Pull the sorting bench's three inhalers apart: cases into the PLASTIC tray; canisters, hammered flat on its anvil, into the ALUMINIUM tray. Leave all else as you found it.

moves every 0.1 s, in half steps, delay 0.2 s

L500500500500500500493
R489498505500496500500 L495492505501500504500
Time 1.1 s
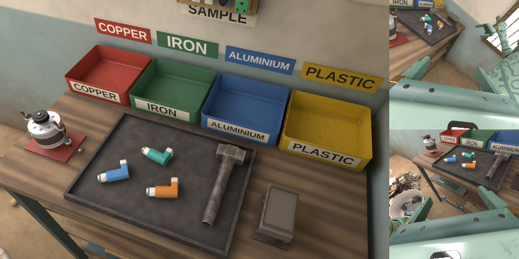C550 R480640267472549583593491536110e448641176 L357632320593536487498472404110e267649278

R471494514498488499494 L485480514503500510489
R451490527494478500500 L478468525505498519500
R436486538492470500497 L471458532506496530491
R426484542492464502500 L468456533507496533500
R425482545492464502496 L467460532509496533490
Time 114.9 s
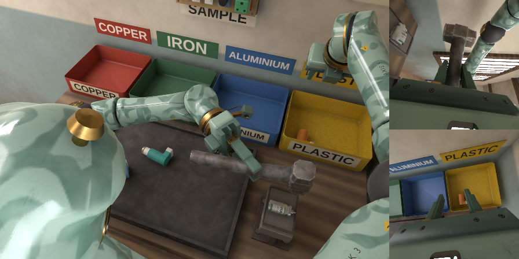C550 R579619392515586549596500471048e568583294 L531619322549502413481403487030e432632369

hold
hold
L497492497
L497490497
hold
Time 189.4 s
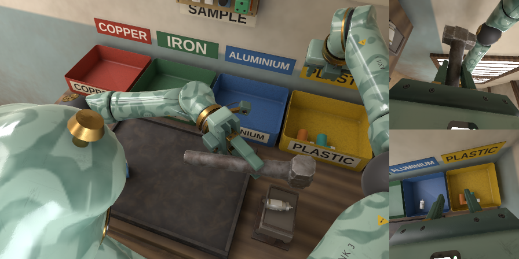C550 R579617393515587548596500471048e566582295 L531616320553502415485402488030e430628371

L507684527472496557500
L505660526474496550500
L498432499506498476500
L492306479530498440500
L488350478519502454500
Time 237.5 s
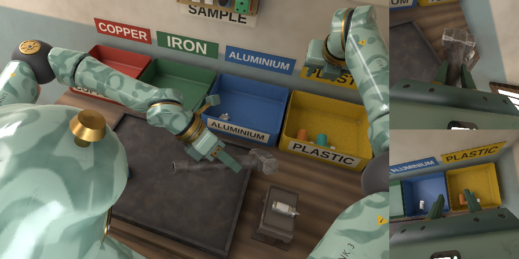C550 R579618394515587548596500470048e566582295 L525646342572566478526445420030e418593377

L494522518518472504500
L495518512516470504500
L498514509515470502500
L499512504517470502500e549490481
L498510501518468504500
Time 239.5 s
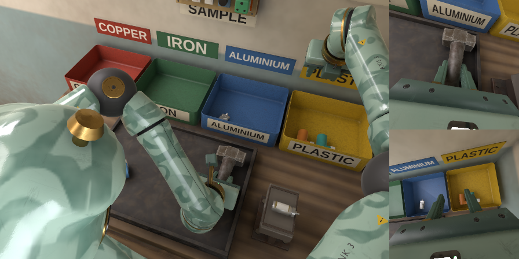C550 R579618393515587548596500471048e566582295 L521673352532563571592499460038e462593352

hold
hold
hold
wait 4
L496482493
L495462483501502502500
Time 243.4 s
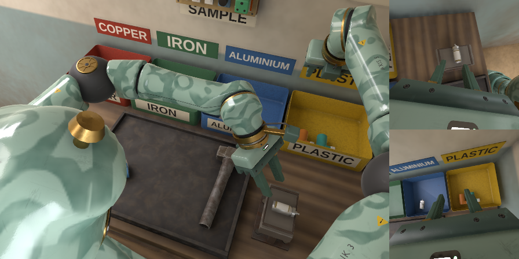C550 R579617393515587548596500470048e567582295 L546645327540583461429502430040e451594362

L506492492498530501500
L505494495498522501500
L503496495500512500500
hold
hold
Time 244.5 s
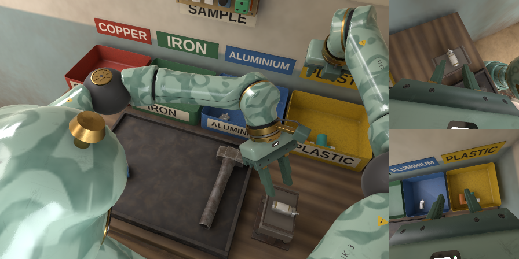C550 R579617393515587548596500470048e567582295 L547643325531582452415500447040e458597357

L493496496500464500500
L493496496500462500500
L493498496500464500500
L493498496498472501500
L495498497498480501500
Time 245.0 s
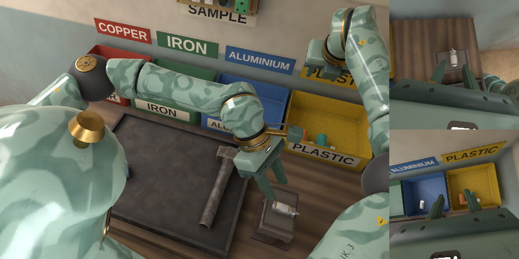C550 R579617393515587548596500471048e567582295 L546643324545582465438501422040e451592362

hold
hold
hold
L503510495500494500500
L508524492502490499495
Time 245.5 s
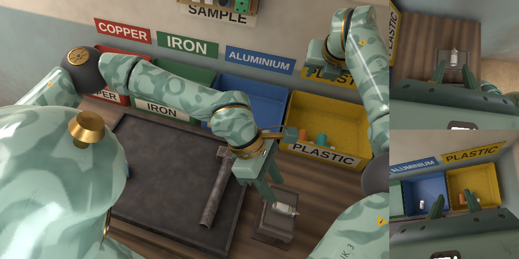C550 R579617393515587548596500470048e567582295 L545643324550582472451500413040e449589363

L515538488502486499500
L519546485500484500500
L517544487500488500500
L512534491500494500500
L507520494
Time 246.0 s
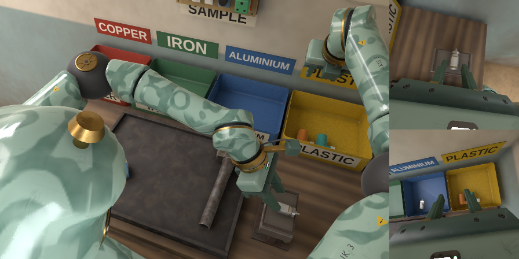C550 R579617393515587548596500470048e567582295 L548651321552582477459500409035e453591360

L504512499
hold
hold
L499498498502500499465
hold
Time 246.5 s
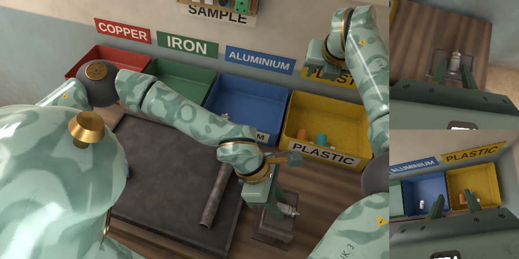C550 R579617393515587548596500470048e567582295 L550656320553582478462500408035e455594359

hold
hold
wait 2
L498490499
L496484499500498500500
L492492502500496500500
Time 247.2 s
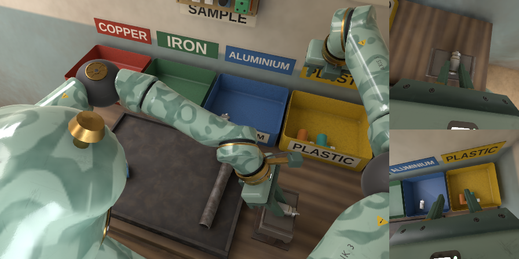C550 R579617393515587548596500470048e567582295 L550656320553582479462501408022e455593359

L488504503499494498500
L490510501
L496508501500498500510
hold
hold
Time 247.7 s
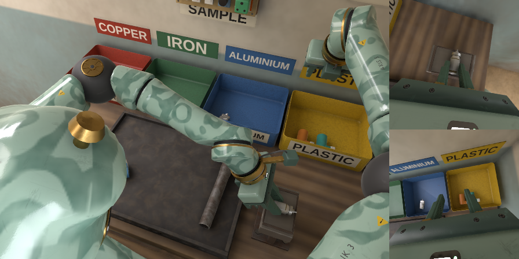C550 R579617393515587548596500471048e567582295 L548656321554582480465501406022e454592360

hold
L498484499
L496472501500496500500e493474498
L489468507499484498500
L483474513501474496503
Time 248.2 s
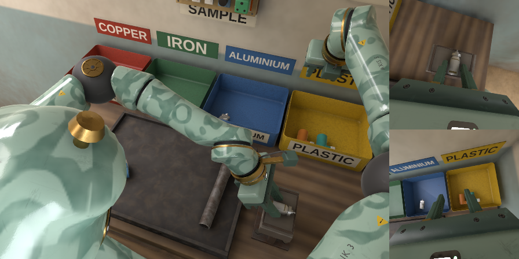C550 R579617393515587548596500470048e567582295 L548655321554582481465501406032e454591360

L477488521498470494500
L472500528497468495500
L468506529496466493500
L464510528496464493503
L462512529498464492500
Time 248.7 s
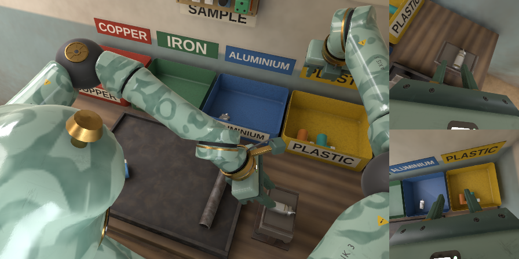C550 R579618393515587548596500471048e566582295 L543651326560580493487500401035e449583361

L464512526500466492500
L467512523502466491500
L472512520504464493500
L476510517504464493500
L479508514505466495503e519492485
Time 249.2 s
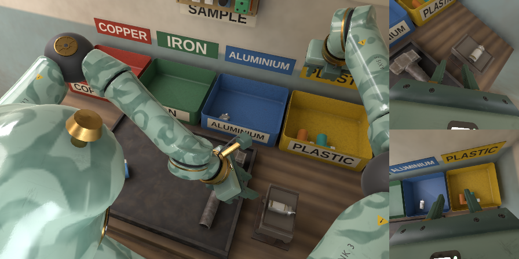C550 R578617393515587548596500471048e566582295 L534654333565575512520499402038e443583365

L483506513505464497500
L484504510505464497500
L484506509503466497500
L484506509503466497500
L482506511504464499500
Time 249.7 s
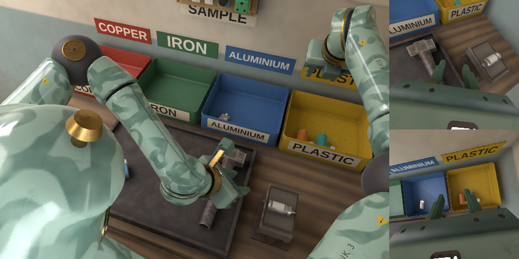C550 R579617393515587548596500470048e566582295 L528656337561570537551501414041e448582361

L482506511502464499503
L480506510501464498500
L478508510501464498500
L476508511501464498500
L474508513501466498500
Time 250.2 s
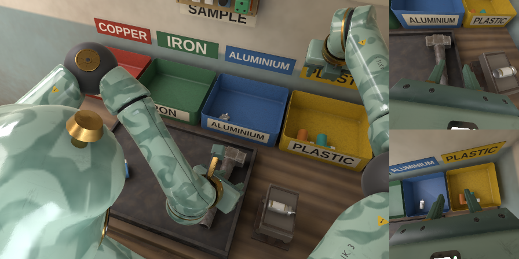C550 R579617393515587548596500470048e566582295 L523658340546568557577501436044e456581354

L478506510501474498500
L485504506500482500500
L492502502500490500500
hold
hold
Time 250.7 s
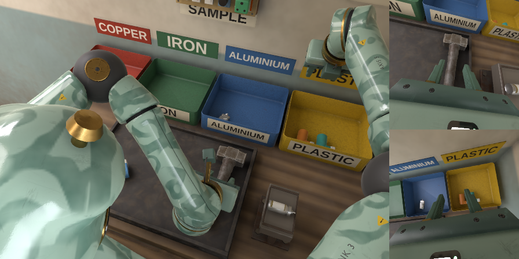C550 R578617393515587548596500470048e566582295 L518660344530567568591500459044e460583351

hold
L502510506
L503524512500500500497
L507538517
L510548522
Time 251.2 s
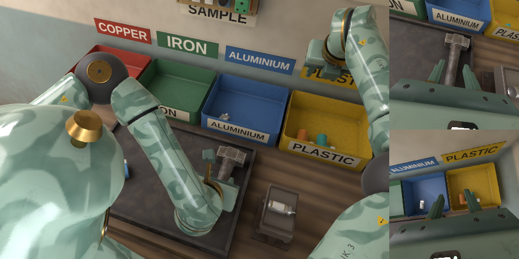C550 R579617393515587548596500470048e566582295 L518662344529567569592500461043e460583351

L511546524
L508534523500502500497
L505522517
L503512510500500500500
L501504504
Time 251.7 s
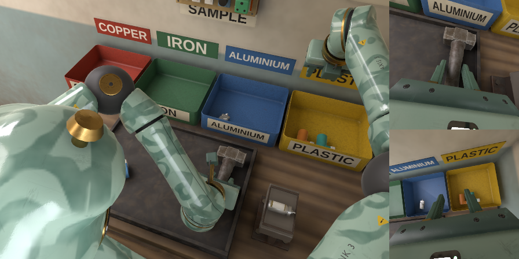C550 R579617393515587548596500470048e566582295 L520673350530567568592500460038e461592353

hold
L500500500500500500462
hold
hold
hold
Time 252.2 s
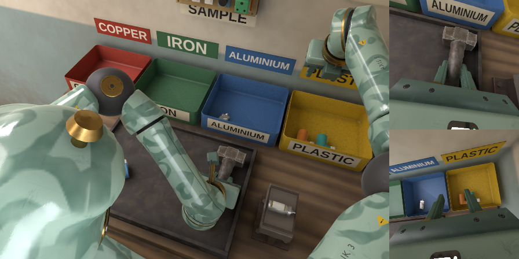C550 R579617393515587548596500470048e566582295 L521674351530567568592500460030e461594353

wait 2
L499478498
L501454498498504499500e485462506
L507434494492512492500
L509428487486522487500
L509436485486528485500
L509452487488530485500
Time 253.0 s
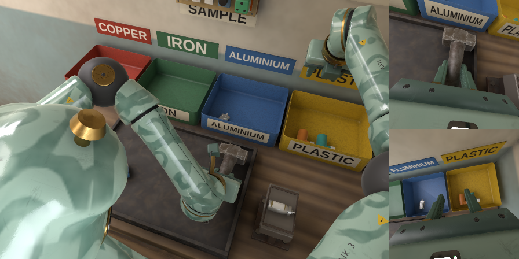C550 R579618393515587548596500471048e566582295 L521667351533570563590497456030e457588356

L510466489488530487500
L508472492489530489500
L505476495487530489500
L502476493486530487500e442520532
L501476496484528488500e443518528
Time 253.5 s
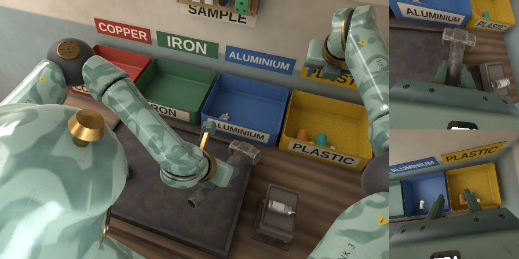C550 R579618393515587548596500470048e566582295 L524657347555575537573479435030e440587368

L500474494483526490500e448516522
L502474493479526491500e451518519
L502474493478526489500e460514513
L504472491478522489500e466512511
L503468489478522487500e472516510
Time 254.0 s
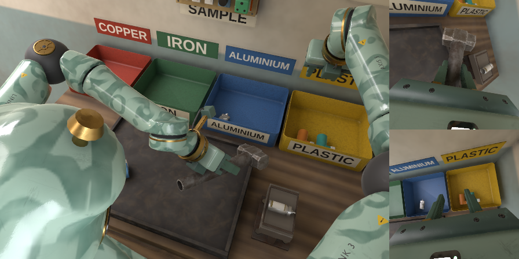C550 R579617393515587548596500471048e566582295 L524652345566575505551460424030e425593375

L505468486476522488500e477520508
L507468486476520488500e483528507
L507466486476518488500e489536505
L507464481474518488500e493546504
L509462481474520486500e498554501
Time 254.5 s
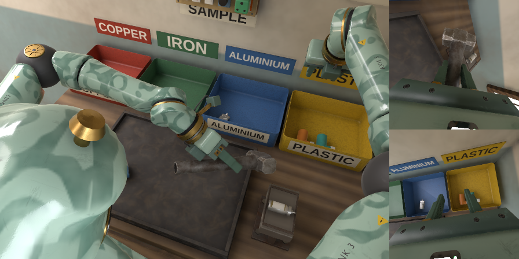C550 R579617393515587548596500470048e566582295 L526646342568567472530439427030e419598377

L508462477474520486500
L510458475474520486500
L509456473472520487500
L511454472472520487500
L511452470472518487500
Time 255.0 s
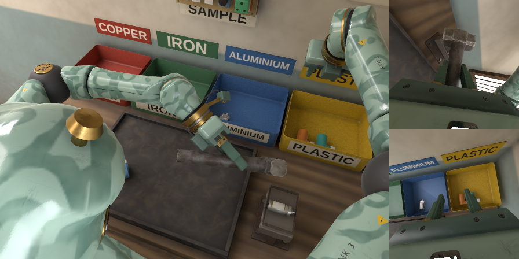C550 R579618393515587548596500470048e566582295 L528637336565551443511420441030e420611377

L510446466469518485500
L510446466469518485500
L510442466472518487500
L508442469472518487500
L505452474476514486500
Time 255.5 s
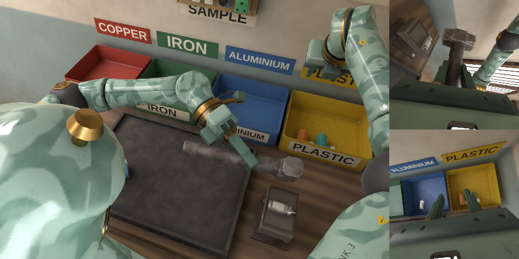C550 R579618393515587548596500470048e566582295 L531625328556525421493407465030e428621373

L502466483482510488500
L500480492490504492500
L499490496
L497494497497500497500
hold
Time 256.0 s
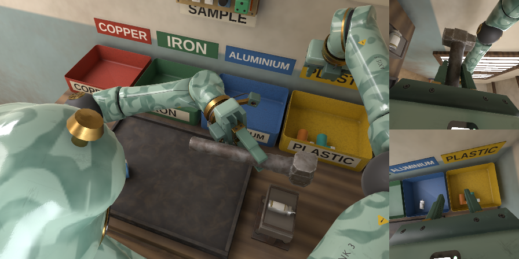C550 R579618393515587548596500470048e566582295 L533615323547506412482403484030e435625370

hold
L499504490495490497500
L498532486491482505500
L499644496478486543500
L502718508470496568500
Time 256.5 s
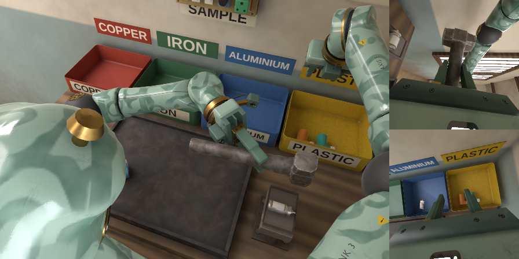C550 R579618393515587548596500470048e566582295 L533615322550505413483403485030e434626370

L501546502492500510500
L499326488524498442500
L493318483528498449500
L489426490513500480500
hold
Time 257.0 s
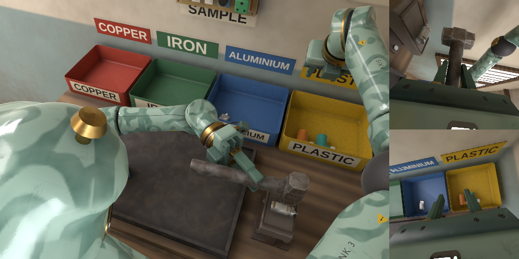C550 R579618394515587547596500470048e566582295 L534625322554503416491401491030e432633369

hold
L499494496497500495500
hold
L498490494498504494500
L502488493499510490500
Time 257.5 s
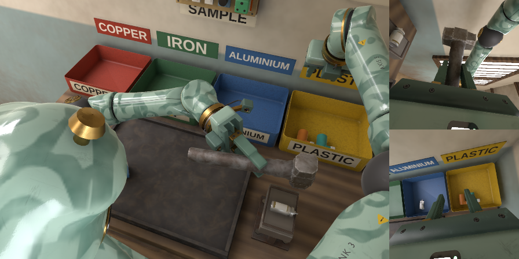C550 R579618394515587547596500470048e566582295 L533617321554504416484402485030e431629370

L505562497491510515500
L510698506475502562500
L504648507481498546500
L494406493507500465500
L490300484525500438500
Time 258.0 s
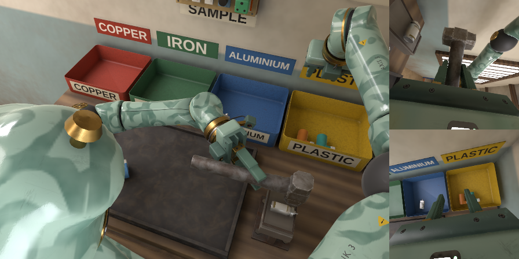C550 R579617393515587548596500470048e566582295 L535636321548508413504400493030e435634367

L488368485513502457500
L495468497
hold
L500494500
hold
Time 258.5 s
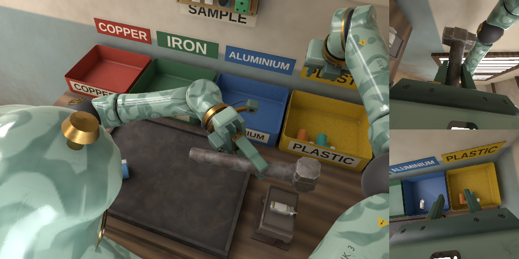C550 R578617393515587548596500470048e566582295 L533616319549503413480403485030e435628369

hold
L497492497497500495500
L497492495
L497492495
hold
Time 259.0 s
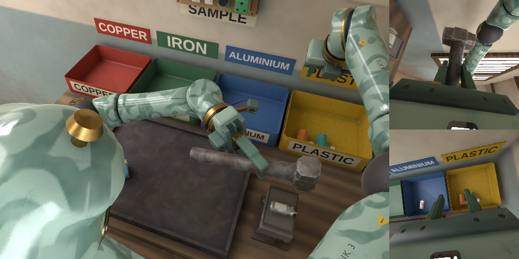C550 R579618393515587548596500470048e566582295 L533615320550502413480403486030e434629369

hold
hold
L499500502498498499500
L498526507496496509500
L502640514483496546500
L506716515473498569500
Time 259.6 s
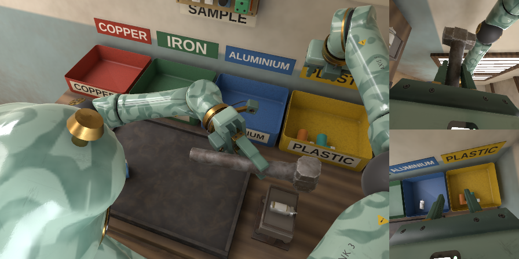C550 R579618393515587548596500470048e566582295 L533616320550502413480403486030e434629369

L501544502493500512500
L494320487521500439500
L491318484522500442500
L491428490
hold
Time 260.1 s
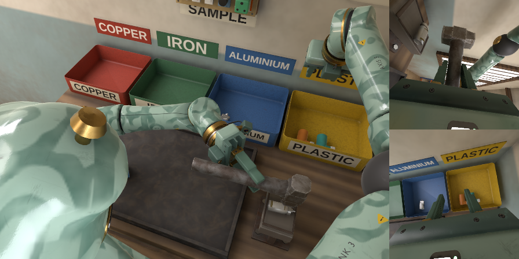C550 R579618394515587547596500470048e566582295 L534625321551504414491401490030e433632368

L501494502
L497492497498500494500
L497492495
L495494497498498494500e493496506
L491494496497492495500e478500510
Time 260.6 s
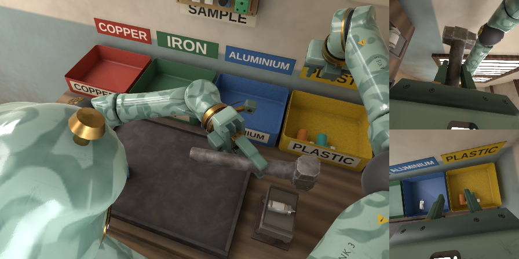C550 R579618393515587547596500471048e566582295 L533617320551504414483403485030e433629369

L492568502489488520500e471532501
L499700511471492564500e486570477
L500648508477498545500e497552480
L496410493510502468500e500482508
L493304483530500440500e505436526
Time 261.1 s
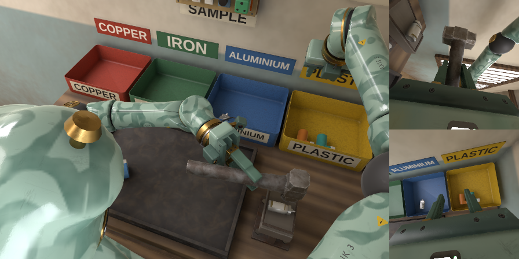C550 R578617393515587548596500470048e566582295 L532637321555508417506400494030e429635369

L490368484517502456500e505464511
L495466495e502498499
Le501508498
hold
hold
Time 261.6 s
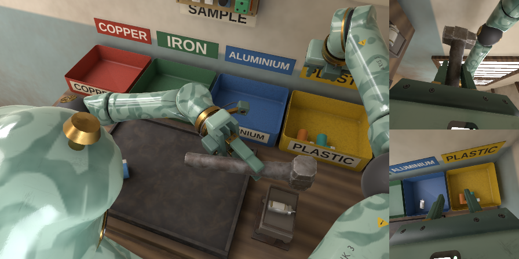C550 R578617393515587548596500471048e566582295 L531616319556503417483403484030e429629371

hold
hold
L499496502
hold
hold
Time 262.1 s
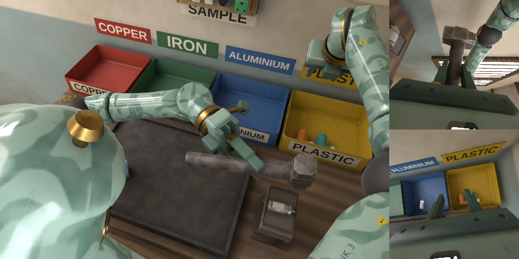C550 R579618393515587548596500470048e566582295 L532616320556503417483403485030e429629371

hold
L505636505480502541500
L507730511468502573500
L501552502490502515500
L497346490522500449500
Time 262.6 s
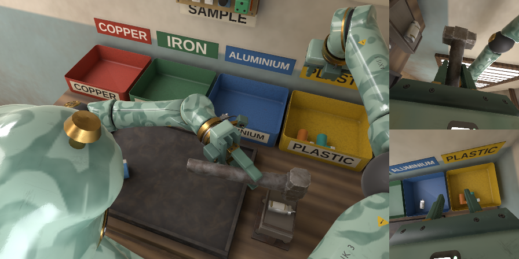C550 R578617393515587548596500470048e566582295 L532637321554508416506400494030e430632370

L498458492510498491500
L499648502482498550500
L500540506495500512500
L496324493523502440500
L491322484524500442500
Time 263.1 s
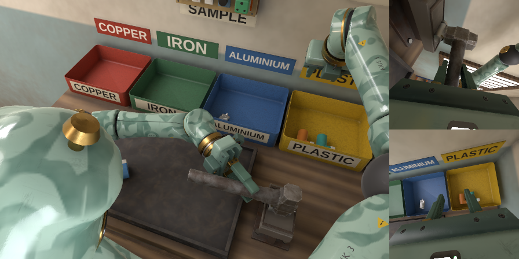C550 R578618393515587548596500470048e566582295 L533642321553508416512401498032e430637367

L490424486
L498492501498500494500
hold
hold
hold
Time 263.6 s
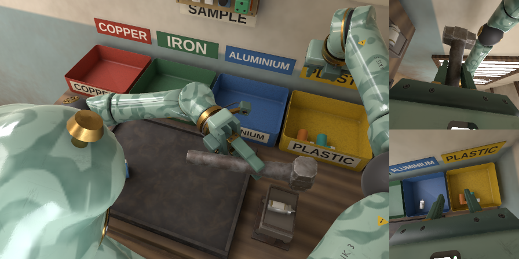C550 R579618394515587547596500471048e566582295 L532617320554503416484402485030e430629371

hold
L503634510480500541500
L502728514468498573500
L497552503491500515500
L495344491522500449500
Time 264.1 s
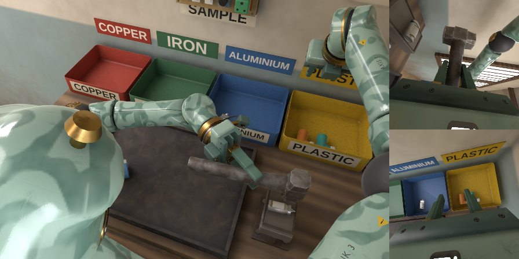C550 R578617393515587548596500470048e566582295 L532637321553508416506400494030e430632369

L498456492508500490500
L499644502481498546500
L502542506495500512500
L498324494522502442500
L494318485525502446500
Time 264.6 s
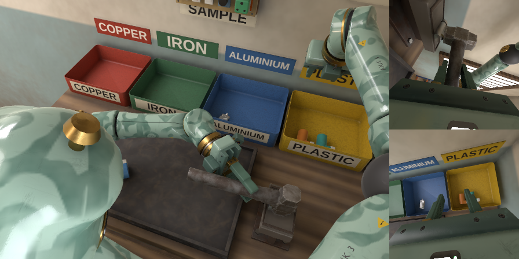C550 R578618393515587548596500470048e566582295 L532643322553506415510400499031e430637367

L488430487
hold
hold
hold
L498492494498500494500
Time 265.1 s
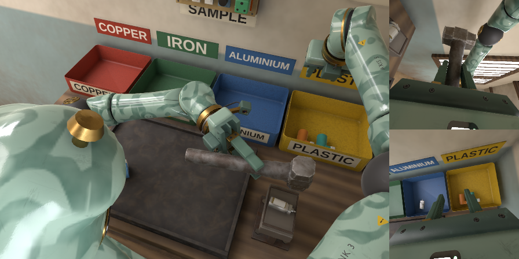C550 R579618394515587547596500471048e566582295 L532617321553504415485402486030e431629370

L502494506498508494500
L509494527498526494500
L515566531491526519500
L513698519480510565500
L503650505488500549500
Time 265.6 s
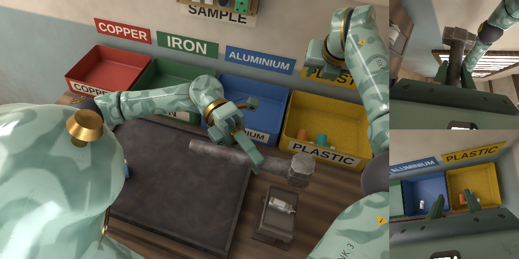C550 R579617393515587548596500470048e566582295 L533618324542503409483402489030e436628369

L495406495505500465500
L496308493519498439500
L489370490509502454500
L495466497
hold
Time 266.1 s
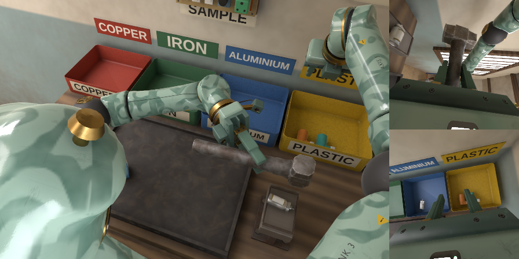C550 R578617393515587548596500471048e566582295 L533618325540504408482402488030e440626367

hold
hold
hold
L497492497
hold
